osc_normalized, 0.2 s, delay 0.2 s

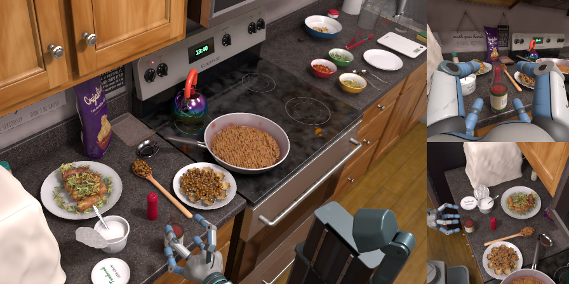R 214 -252 135, -8 -99 -7, -70 11 -71, 103, tips 0 -61 157, 61 0 158, 0 61 158, -61 0 158. Camera 669 395 1178, -47 -59 -66, -83 56 9

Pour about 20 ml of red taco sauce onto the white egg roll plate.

[-0.020, -0.125, -0.031, 0.000, 0.000, 0.000, -0.30, 0.000, 0.000, 0.000, 0.000, 0.000, 0.000, 0.000, 0.000, 0.000, 0.000, 0.000, 0.000]
